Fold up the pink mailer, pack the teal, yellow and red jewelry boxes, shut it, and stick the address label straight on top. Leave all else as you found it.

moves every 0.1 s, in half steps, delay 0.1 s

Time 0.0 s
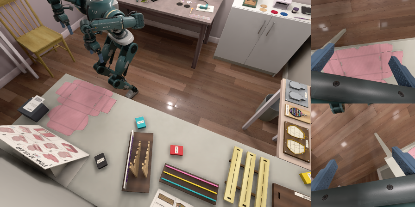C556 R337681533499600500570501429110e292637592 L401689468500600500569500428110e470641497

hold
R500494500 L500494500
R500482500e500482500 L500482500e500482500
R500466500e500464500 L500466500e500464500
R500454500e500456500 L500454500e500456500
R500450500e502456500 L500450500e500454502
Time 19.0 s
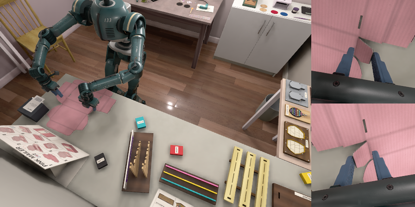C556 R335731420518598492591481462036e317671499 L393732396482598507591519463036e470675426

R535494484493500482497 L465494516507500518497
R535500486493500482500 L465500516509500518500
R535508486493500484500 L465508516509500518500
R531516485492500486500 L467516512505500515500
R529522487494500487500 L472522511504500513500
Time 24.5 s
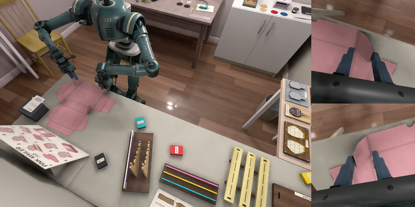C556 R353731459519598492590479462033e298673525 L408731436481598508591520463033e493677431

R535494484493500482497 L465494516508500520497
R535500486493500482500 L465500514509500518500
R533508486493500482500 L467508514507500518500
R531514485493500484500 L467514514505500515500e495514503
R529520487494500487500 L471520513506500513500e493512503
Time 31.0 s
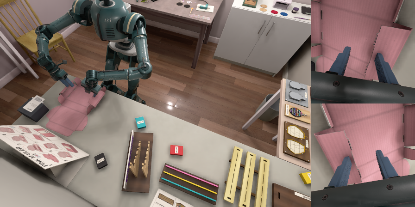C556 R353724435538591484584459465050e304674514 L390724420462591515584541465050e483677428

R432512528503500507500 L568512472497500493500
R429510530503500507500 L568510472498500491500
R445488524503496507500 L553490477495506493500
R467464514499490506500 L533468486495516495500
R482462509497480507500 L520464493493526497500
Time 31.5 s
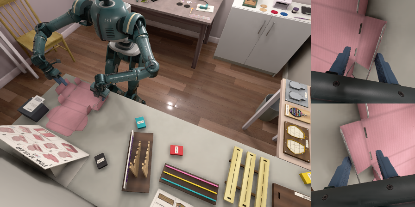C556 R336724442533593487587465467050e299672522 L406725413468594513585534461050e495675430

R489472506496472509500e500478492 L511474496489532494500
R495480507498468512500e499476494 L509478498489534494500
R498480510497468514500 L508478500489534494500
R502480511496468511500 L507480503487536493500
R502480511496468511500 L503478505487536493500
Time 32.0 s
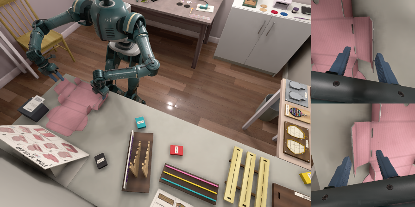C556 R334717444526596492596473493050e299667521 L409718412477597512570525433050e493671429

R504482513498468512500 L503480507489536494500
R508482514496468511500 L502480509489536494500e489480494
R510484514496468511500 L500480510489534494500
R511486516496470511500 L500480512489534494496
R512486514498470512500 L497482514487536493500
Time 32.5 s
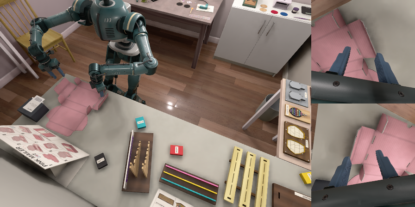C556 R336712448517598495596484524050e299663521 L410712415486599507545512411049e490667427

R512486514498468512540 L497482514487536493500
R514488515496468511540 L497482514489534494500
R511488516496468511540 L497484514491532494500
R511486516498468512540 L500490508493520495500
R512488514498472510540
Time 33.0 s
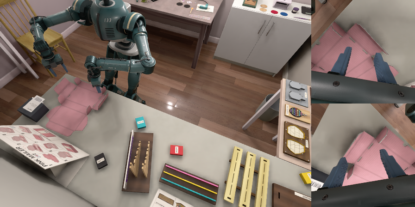C556 R339708452507600495585496552075e299661520 L409708418493600499514500401046e487664426

R509492508499482506500 L500500500500500500500
hold
hold
hold
hold
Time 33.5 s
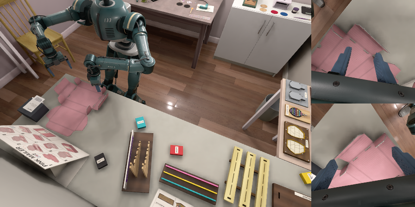C556 R340707454504600495579500561110e299660520 L409707418493600499514500401046e487664426

hold
hold
L502502500
hold
L500500500
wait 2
R518510499493488503500 L470504511501506506504
R538520501489476504500 L437510523501512514500
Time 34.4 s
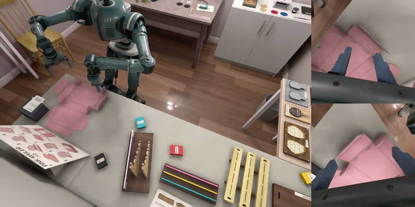C556 R340707454504600495579500561110e299660520 L409708419493600499514500401046e487664426

R542526502487470504500 L420514528503516519500
R536530501487470506500 L411516530503518519500e450514495
R529538499487472506500e500512502 L409518532502520521500
R518544499487472504500 L409522532502520521500
R510548500487470504500 L413534531502518521500
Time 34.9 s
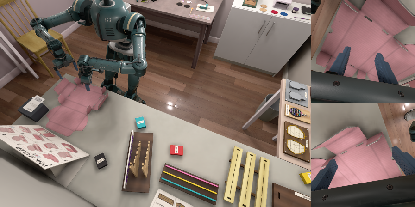C556 R350715454502599484560511579110e299664519 L388711426477597503498503400050e475668425

R504550501487470506500 L417544529502518521500
R500552500489474506500 L423554528502518521500
R500552500489478504500 L428562527502518521500
R500550500494486501500 L432568524504520521500
R500546500 L439570521504520521500
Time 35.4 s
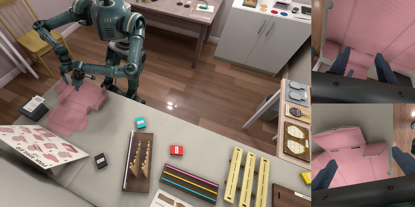C556 R352730454504596473536524590110e298672524 L363726435459590512478503403050e460682429

R500528500 L456570516502516521500
L473568511501514516500e497538518
R500500500 L487558506500510512500
R498500498 L491544502500508510500
R492498486 L498530502
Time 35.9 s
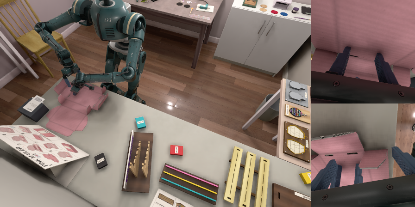C556 R352735454504596473535524590110e299673524 L354741438447582520465500406050e458691433

R487498473
R487490471 L500532502
R490478476
R487476471
R484478466
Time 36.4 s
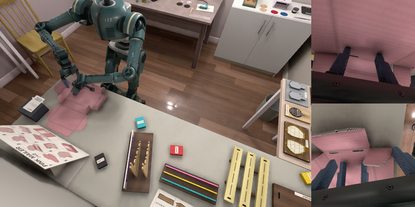C556 R350732450505596474535523591110e300672522 L354741438445581521464500407050e458692433

R483482462
R481488462e505486485
R481494460
R479500459
R479506459
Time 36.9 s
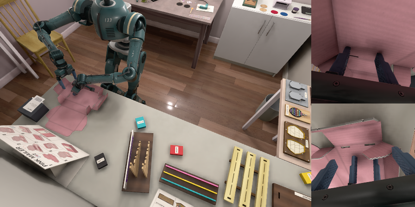C556 R348727442505597475535522591110e301669517 L354741438445581521464500407050e458692433

R481510462
R480516466
R481516470
R490490488
R496462501
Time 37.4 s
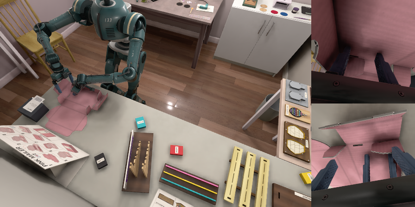C556 R345727435505597475536522591110e303669514 L354741438445581521464500407050e458692433

R491466484502500500500
R479490458511500496500
R475516440518500493500
R475532438518500491500
R482550456518500491500
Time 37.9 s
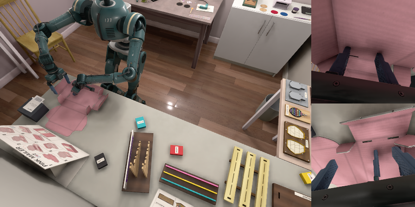C556 R341723426508598483536513592110e311668504 L354741438445581521464500407050e458692433

R488560475518500493500
R494560489513500494500
R498550498511500496500
R502530513e502508498
R506510521504500499500e485496514
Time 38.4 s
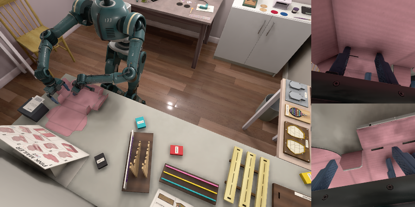C556 R339737422513599497537498593110e319673497 L354741438445581521464500407050e458692433

R505492519509500496500
R505486515520500492500
R506484513524500490500
R505482515526500491500
R508476520527500489500
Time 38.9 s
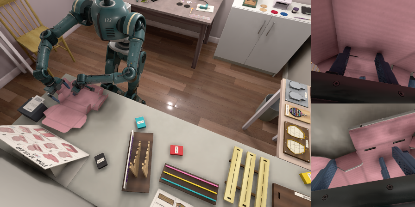C556 R340733424518598507537486592110e322670494 L354741438445581521464500407050e458692433

R511474527527500489500
R513484531515498495500
R512494533502498500500
R513500537498500500500
R513504537500500500500
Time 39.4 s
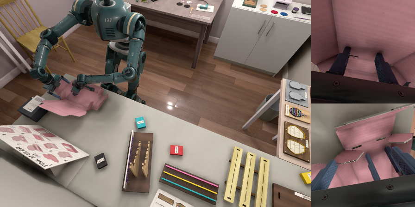C556 R343727431521596516536477590110e318669497 L354741438445581521464500407050e458692433

R511508537504500499500
R512510535509500498500
R510512532511500496500
R509512530513500496500e495502505
R509514530509500498500
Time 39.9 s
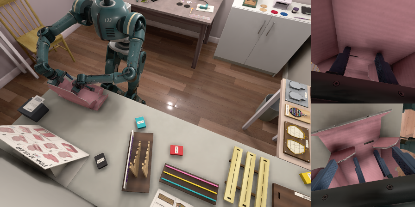C556 R346726438522596517536476590110e313670502 L354741438445581521464500407050e458692433

R507518528504500499500
R507520528496500501500
R509526528489500506500
R506528521482500509500
R502526513480500508486
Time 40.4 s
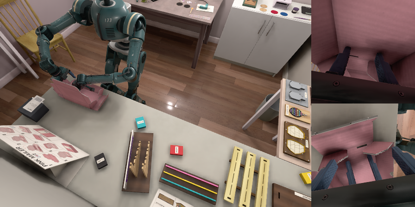C556 R348728444518598509536485592110e308671508 L354741438445581521464500407050e458692433

R499520504
R497512493505500497477
R491510482511500496500
R491514482511500496486
R491514484507500497500
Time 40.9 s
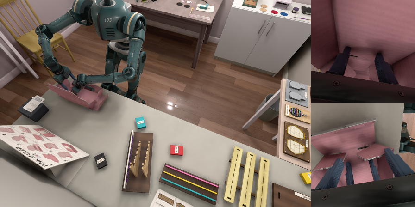C556 R348730444516599502536492593080e306672510 L354741438445581521464500407050e458692433

R492514488504500499492
R490516486
R492516488504502499493
R492516486
R492516488
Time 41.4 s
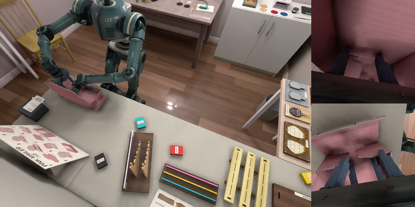C556 R347731442518598507536486592057e309672507 L354741438445581521464500407050e458692433

R492514488
hold
hold
R492516490
R492516490500500502493
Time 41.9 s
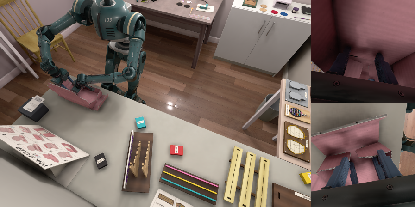C556 R347731441518598507536486592057e309672507 L354741438445581521464499407050e458692433

R490518488
R492518488500500500489
R490518486502502498500
R492514486507502497500
R492514488
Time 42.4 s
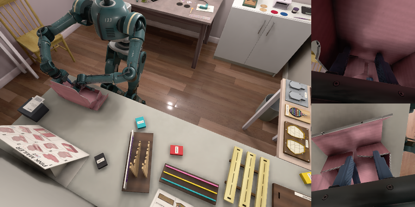C556 R347731440519598509536484592039e311672505 L354741438445581521464500407050e458692433

hold
hold
L499498504499502496495
L499462504501500496500
L498428502504492499500
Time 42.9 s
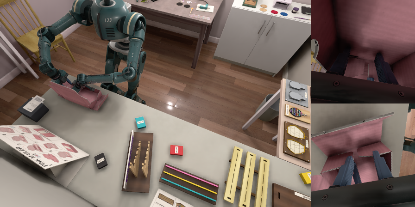C556 R346731439520598510536483592039e311672505 L354740439447582521463500407045e458690432

L504418501507484495500
L509426496512478492500
L516436491516472491500e515464485
L531450485518470491500
L545462478518470491500
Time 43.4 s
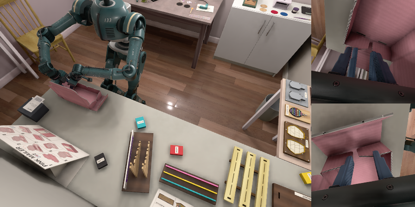C556 R346731439520598510536483592039e311672505 L357719438447583519483512402045e462681428

L554478471518470491500
L557490468518470491500
L559496468518470491500
L561498467518470491500
L561498467518470491500
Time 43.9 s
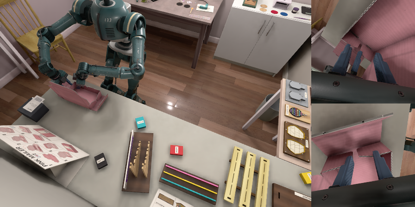C556 R346731439519598510536483592039e311672505 L371714431448584518510527404045e473680427

L559496466518470491500
L559496468518470491500
L559496466518470491500
L559498466518470491500e550482507
L559500468518470491500e547484509
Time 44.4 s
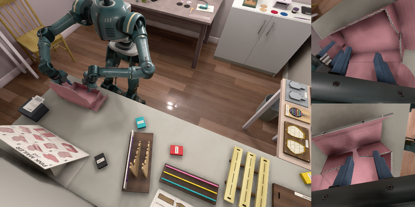C556 R346731439519598510536483592039e311672505 L390713422450585518542542419045e491677430

L561504469516472491500
L561510469516472491500
L559516468518470491500
L556524470518470491500
L555530469518470491500
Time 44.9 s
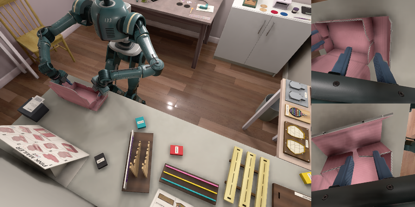C556 R346731439519598510536483592039e311672505 L407715413452586518565549442045e503675434

L555532469518470491500
L554538471516474491500
L550544473512478492500
L528556483507488495500
L501560496502496498500
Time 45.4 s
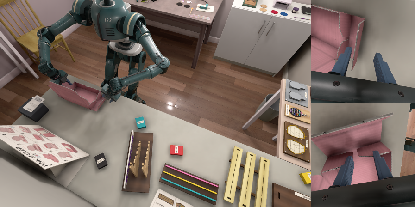C556 R346731439519598510536483592039e311672505 L422725406454587518580550467045e509676438

L474538509
L456508516e476504487
L452488517
L456480516
L459482515
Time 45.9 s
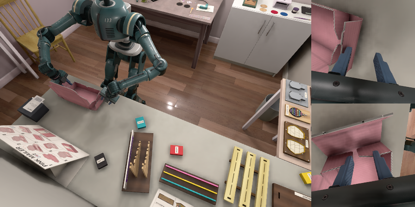C556 R346731439519598510536483592039e311672505 L413729410454587518580550468045e503678435

L456486516
L454492516
L454498516
L454506516
L456512516
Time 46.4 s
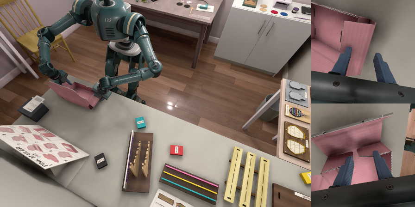C556 R346731439519598510536483592039e311672505 L403726414454587519580550468045e497679433

L461522515
L468528510498500498496
L480534507493500484500
L489540502489500472500
L496540499494500479500
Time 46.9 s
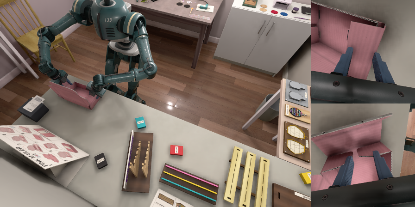C556 R346731439519598510536484592039e311672504 L394727418460590515584543466040e486680429

L498538498
hold
hold
hold
hold
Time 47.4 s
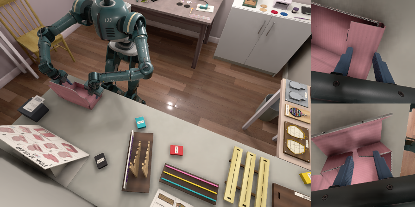C556 R346731439519598509536484592039e311672504 L394728418466593513586536465040e484679429

R496518497513502496497 L498536489500502500500
R498520500520504493500 L497536483500504498497
R498518498515504495500 L495540483494504487500e472498495
L494544489489502473500
L496546491487500473500
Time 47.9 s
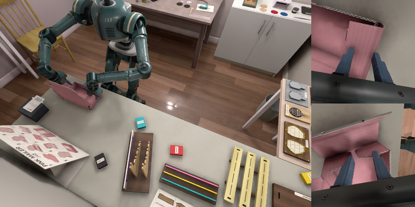C556 R346732439523596518537474589036e314673501 L394729417477597510589525462037e479677427

L496546491490500480500
L496548491493500484500
L495550493492500486495
L493560493492500486500
L494570491494500487500
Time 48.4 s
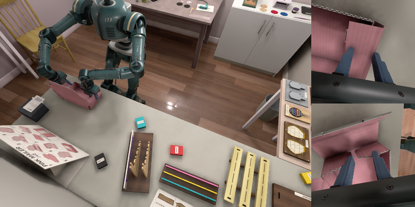C556 R346732439523596518538474589036e315673501 L395730416497600501592503461034e470675426

L493580493497500493500
R497508493502500498500 L495508493504500503500
hold
L497510493
hold
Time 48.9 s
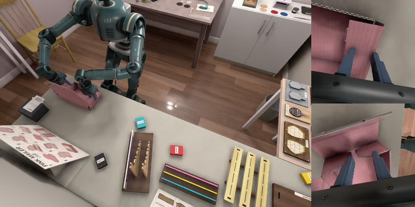C556 R346731439523595518537474589036e314673501 L394730415500600501592500461033e468675426

hold
R496510497486500508504 L505506497501500504515
R497510495475500512500 L509502496502502509500
R496512497482500509500 L501504496505502515500
L490508498510502522500
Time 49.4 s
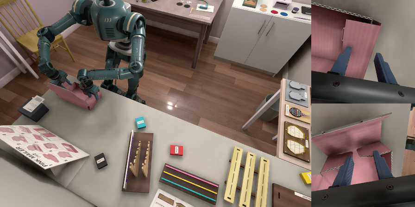C556 R346731438518598507538487591040e310672505 L394730415493600503592508460048e472675426

L488512500513500527500
L488512500515500531500
L490512500516500534500
L490510500514500533500
L490510500510500524500
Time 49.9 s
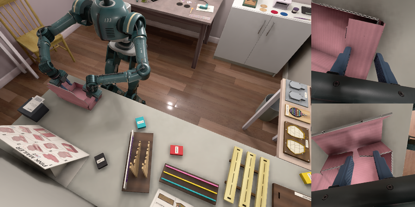C556 R346731438518598506538487592040e310672505 L392732416464592515584539463048e483682429

L492510499507498516500
hold
hold
L498506500500500500500
hold
L498506500498500498495
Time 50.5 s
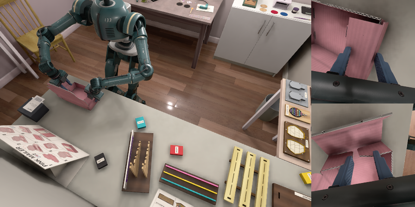C556 R346731438518598506538487592040e310672505 L391732416457589518581546465048e485683430

L496510497496500489500e481488492
L493512497492500478494
L494518497487500471500
L496518497487500471497
L496516499492500480490
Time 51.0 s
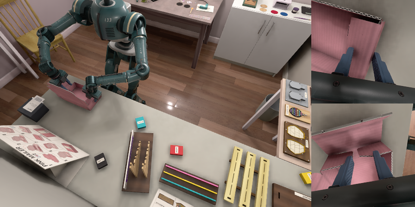C556 R346731438518598507538487592040e310672505 L391734415473596511588529462037e479680428

L496514499
L492512500500500500508
hold
hold
hold
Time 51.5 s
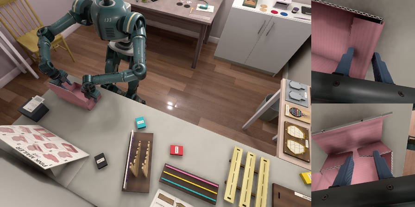C556 R346731438518598507538487592039e310672505 L391735415479597509589523462037e475679427

hold
L500510500493500484497
L500516498487500471496
L500522498487500471500
L500528498490500478497
